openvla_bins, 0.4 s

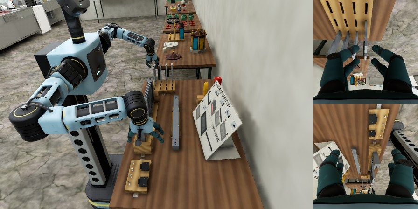R -44 128 769, 10 58 81, -99 0 12, 112, tips 19 -66 131, 19 66 131, -19 66 131, -19 -66 131. L -30 -324 1547, 10 47 88, -99 2 10, 27, tips 19 22 131, 19 -22 131, -19 -22 131, -19 22 131. Base. Camera 892, -8 -81 -59

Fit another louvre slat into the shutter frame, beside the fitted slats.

128 128 128 128 128 128 255 128 128 128 128 128 128 128 128 128 128 128 128 131 132 145 128 128 128 64 128 128 128 128 128 128 128 128 128 128 128 128 128 128 128
